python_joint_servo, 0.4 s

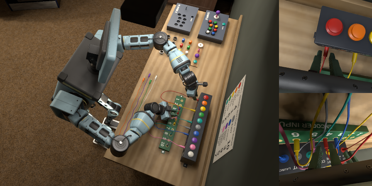R joints 111 19 -98 99 -147 54 71, 607 46 61, 68 39 -62, -50 87 0, 20. L joints 126 27 -108 70 -95 64 -134, 701 200 81, 38 2 -92, 0 -100 -2, 21. Torso joints 401. Base. Camera 612 -593 1396, -18 45 -87, 93 36 -1
right.servo_j([1.933, 0.326, -1.710, 1.721, -2.561, 0.946, 1.243])
right.gripper.move(0.020)
left.servo_j([2.199, 0.464, -1.877, 1.226, -1.660, 1.123, -2.332])
left.gripper.move(0.021)
torso.move(0.401)
base.move(0.000, 0.000, 0.000)

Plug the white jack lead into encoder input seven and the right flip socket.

right.servo_j([2.088, 0.474, -1.732, 1.950, -2.293, 1.019, 1.065])
left.servo_j([2.320, 0.562, -1.919, 1.517, -1.751, 1.253, -1.925])
